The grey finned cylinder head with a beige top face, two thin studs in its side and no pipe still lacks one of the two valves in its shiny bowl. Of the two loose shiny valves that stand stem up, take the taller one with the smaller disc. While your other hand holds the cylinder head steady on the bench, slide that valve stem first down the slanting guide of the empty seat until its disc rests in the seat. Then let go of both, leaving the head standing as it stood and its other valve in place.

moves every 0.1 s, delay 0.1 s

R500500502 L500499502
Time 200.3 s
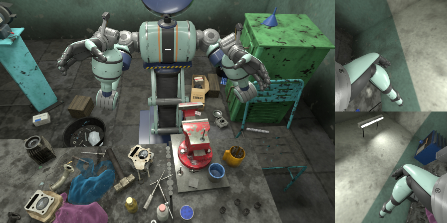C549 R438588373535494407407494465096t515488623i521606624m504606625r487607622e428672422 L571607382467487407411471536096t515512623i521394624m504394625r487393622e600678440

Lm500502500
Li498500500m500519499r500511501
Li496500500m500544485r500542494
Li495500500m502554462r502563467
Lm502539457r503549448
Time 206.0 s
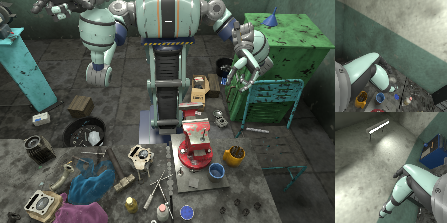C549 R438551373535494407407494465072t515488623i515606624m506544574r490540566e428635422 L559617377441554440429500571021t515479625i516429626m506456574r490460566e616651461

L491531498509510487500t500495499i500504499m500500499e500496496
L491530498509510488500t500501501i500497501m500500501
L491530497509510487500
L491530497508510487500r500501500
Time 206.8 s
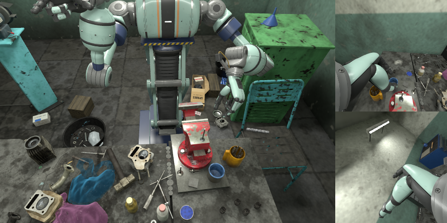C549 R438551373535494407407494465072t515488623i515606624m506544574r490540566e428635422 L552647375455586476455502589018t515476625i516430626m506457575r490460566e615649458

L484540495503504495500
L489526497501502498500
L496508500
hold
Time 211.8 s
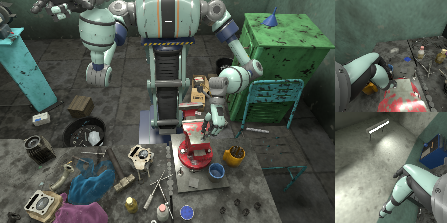C549 R438551373535494407407494465072t515488623i515606624m506544574r490540566e428635422 L542680373463591484461500592003t515467624i516442626m506456574r490460566e608661461

Lt500496500i501506500
Lt500496500
Lt500499500i500502499
Lt501495498i501506497m500500499r500500499
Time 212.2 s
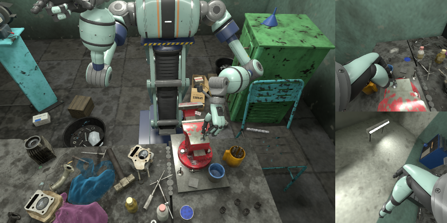C549 R438551373535494407407494465072t515488623i515606624m506544574r490540566e428635422 L542680373463591484461500592000t515464625i516446626m506456574r490460566e608661461

Lt501493497i501508497m500500497r500500497
hold
Lm500500497r500500497
Lm500500497r500500497
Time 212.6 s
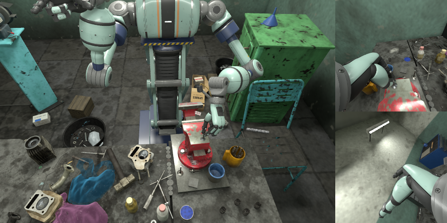C549 R438551373535494407407494465072t515488623i515606624m506544574r490540566e428635422 L542680373463591484461500592000t515463624i516448625m506456571r490460564e608661461

Lm500500497
Lm500500497r500500497
hold
Lm500500497r500499498
R501501502500499499500t500502500i500499500 L500497502
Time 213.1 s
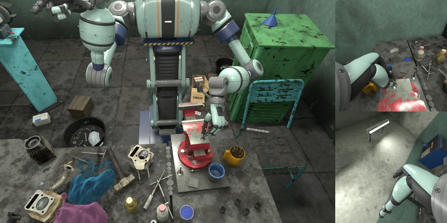C549 R438551373535494407407494465072t515488623i515606624m506544574r490540566e428635422 L542680373463591484461500592000t515463624i516448625m507456567r490460559e608661461

R505515501502496495500t500505501i500495501 L500485502
R510530499504492490500t500508501i500493501e503529510 L500472501500500501500m500499499r500499499
R512535498504490488500t500509501i500491501e497533514 L496468499501499505500
R511536498504490488500t500510501i500490501e495534516 L492470497501498509500
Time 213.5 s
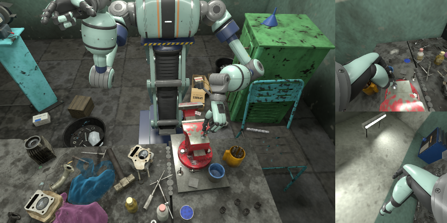C549 R441558372541493409409502459064t515493624i515600625m506544574r490540566e430640424 L542674373462591484461500592000t515463624i517448625m507456565r490459558e608659459

R512537498504490488500t500510500i500490500e495534518 L489478496500497513500
R512537498505490488500t500511500i500490500e499533519 L487487496500496516500
R513536498505490488500t500511500i500490500e497532521 L485490496500495518500
R513536498505489489500t500511500i500489500e497532523 L485490495500495518500
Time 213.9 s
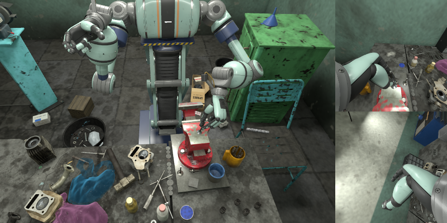C549 R446575371552490415418522447045t515506625i515587625m506544574r490540566e428654431 L537664371446583483458492590000t515463624i517448625m507455564r490458558e605659457

R512537498504489489500t500510500i500489500e505533525 L485491495500495518500
R511537498504490488500t500509500i500490500e502531526 L485491495500496518500
R513537498505490488500t500508500i500495500e495527527 L485491495500496518500
R513536497505490488500t500502500i500496500e500525527 L485490495501495517500
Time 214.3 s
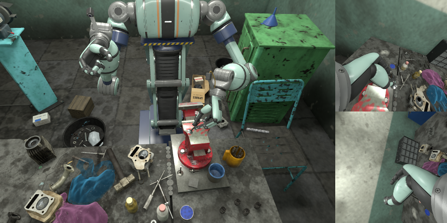C549 R452591369563485424433539437025t515519625i516574625m506544574r490540566e427667441 L529660368427565479456479587000t515463624i516448625m507455564r490458558e601664458

R512536497504490488500i500499500e502524527 L484491496501495517500
R512538498504490488500t500506498i500491498m500500499r500500499e494521528 L484491496500496518500
R512538498505490489500t500502500i499499500m500499500e495518526 L484491495500496518500
R513537497505490489500t500505499i500496499m500500499e504516524 L484490495500495518500
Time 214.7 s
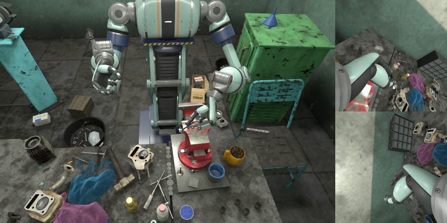C549 R458608368571477433452554431019t515523624i516569625m506544574r490540566e426678454 L522656365414544474458466584000t515463624i517448625m507455564r490458558e594670459

R513537497504490488500t500499501i500503501m500500501e508515523 L484491496500495518500
R513537497504490488500e498511522 L484492496500495518500
R513537498504490488500r500500501e488506518 L483492495500496517500
R512537498505490488500t500499500e491504515 L482491495500496517500
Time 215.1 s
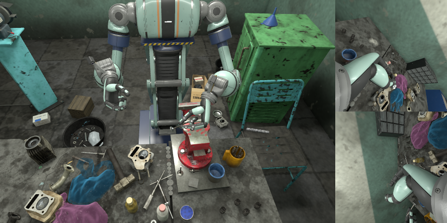C549 R464624366575468443474566429017t515525624i516569625m506543574r490540566e426685467 L515651362407519468463455581000t515463624i516448625m507455564r490458558e585676461

R512538497505490488500 L482492496500495518500e478506498
R513536497504490489500 L484491496500495518500e487501496
R515537497504490489500 L484492496501496517500e491498494
R517533495504491489500 L483491496501496517500e491497493
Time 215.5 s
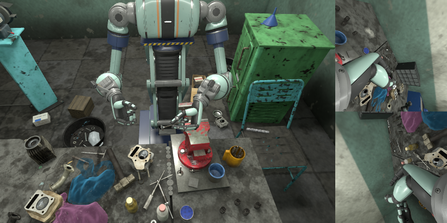C549 R470641365577457452498573432018t515524625i516570626m506543575r490540566e423688475 L507647359408494462471446579000t515463624i516448625m507455564r490458558e576680462

R524515491503493492500 L482491495500495518500e489498492
R529496487502496496500e513493472 L483492496500496516500e487498493
R521493491e507492476 L490495499500498510500e491497493
hold
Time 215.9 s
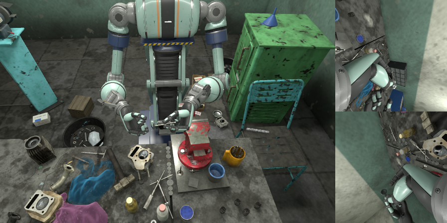C549 R480648360575450458514575436018t515524624i516570626m506543575r490540566e426688472 L499642356415471456481439577000t515463624i516448625m507455564r490458558e572680461

hold
R499498503
hold
Lt502493498
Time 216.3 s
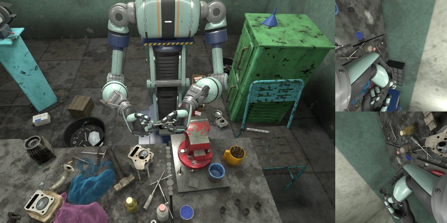C549 R482648359576450458514575436018t515524624i516570626m506543575r490540566e427688471 L499642356416468456483438577000t515463624i517448625m507455564r490458558e571680461

R500498502
L499499501
L499499502
hold
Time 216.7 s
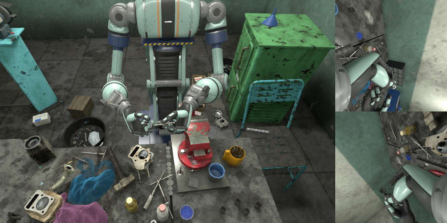C549 R482648359576450458514575436018t515524624i516570626m506543575r490540566e427688471 L499642356416468456483438577000t515463624i516448625m507455564r490458558e571680461

hold
hold
R509496499500504497500t500504500i499496500e511499492
R516492496501508494500t500506500i500495500e519500492
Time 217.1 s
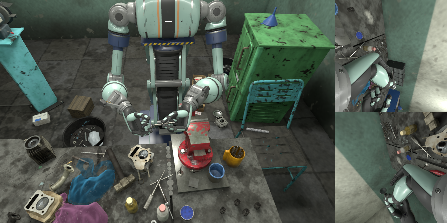C549 R482647359575450457514575436018t515524624i516570626m506543575r490540566e427688471 L499642356416468456483438577000t515463624i516448625m507455564r490458558e571680461

R518489495501506495500i500494500e515496485
R516488494t500505500i500494500e505492480
R508493496500501500500t500504500i500494500e500492483
R501497499t500504500i501494500
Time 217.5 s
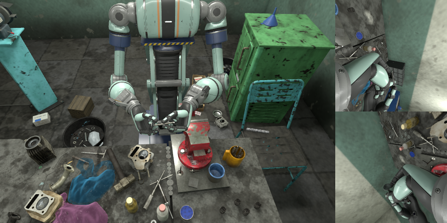C549 R489643356569446452514575435008t515530625i515562626m506543575r490540566e432687468 L499642356416468456483438577000t515463624i516448625m507455564r490458558e571680461

Rt500505500i501493500
Rt500505500i501494500
Rt500505500i501493500
Rt500505500
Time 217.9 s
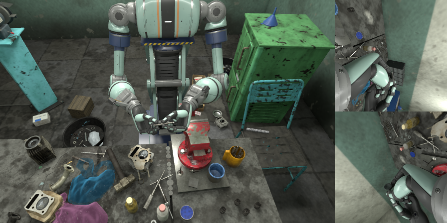C549 R489643356569446451513575435000t515536625i516555626m506543575r490540566e432687468 L499642356416468456483438577000t515463624i516448625m507455564r490458558e571680461

Rt500502499
Rt500506498i500494498m500500498r500500498
Rt501509496i501493497m500500497r500500497 Lt501495499i501505498
Rm500500497r500500497 Lt501496499i500504499m500501501r500500501
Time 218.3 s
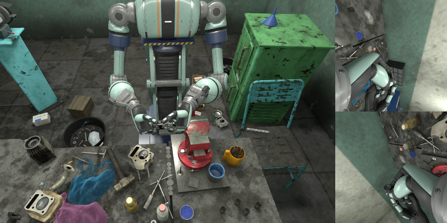C549 R489643356569446451513575435000t515536625i517551626m506543573r490540565e432687468 L499642356416468456483438577000t515463624i516448625m507455564r490458558e571680461

Rt501509497i501495498m500500497r500500497 Lm500501502
Ri500496499m500500497r500500497 Lm500501503r500500502
Rm500500497r500499499
Rt501507498i501497499r500499499
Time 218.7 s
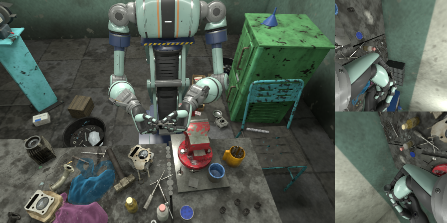C549 R489643356569446451513575435000t515536624i517551625m506543569r490540561e432687468 L499642356416468456483438577000t515463624i516448626m507456567r490458559e571680461

Ri501496499r500499499
hold
Rr500499499
Rr500499499
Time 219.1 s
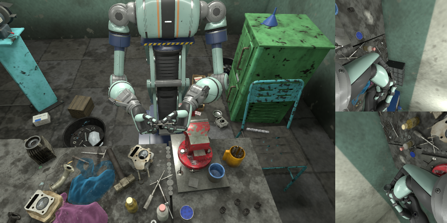C549 R489643356569446451513575435000t515536624i517551626m506543568r490539561e432687468 L499642356416468456483438577000t516463624i516448626m507456567r490458560e571680461

hold
Lt499499500i500502499m500500501r500501501
hold
hold
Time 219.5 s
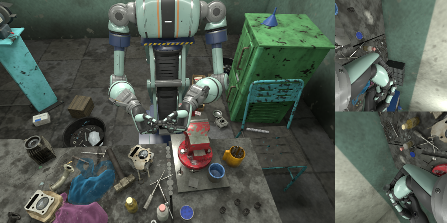C549 R489643356569446451513575435000t515536624i517551626m506543568r490538560e432687468 L499642356416468456483438577000t516461623i517451625m507457568r490459560e571680461

Lt500499500i500501500
Re495495491 Lt500503500i499495501m500500503r500500502
Lt500507501i499489501m500500505r500501505
Lt500508501i498487501m500500505
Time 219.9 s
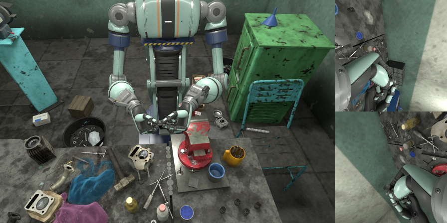C549 R489643356569446451513575435000t515536624i517551626m506543568r490538560e431687467 L499642356416468456483438577000t515463624i517448625m507457570r490459562e571680461

Li499491500r500500503
hold
hold
hold
Re496495491
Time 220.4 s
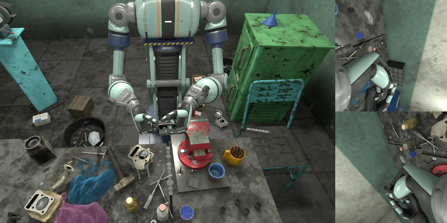C549 R489643356569446451513575435000t515536624i517551626m506543568r490538560e430687467 L499642356416468456483438577007t515470625i515438625m507456574r490460566e571680461

hold
Re494495491
hold
R500499502 L508502506
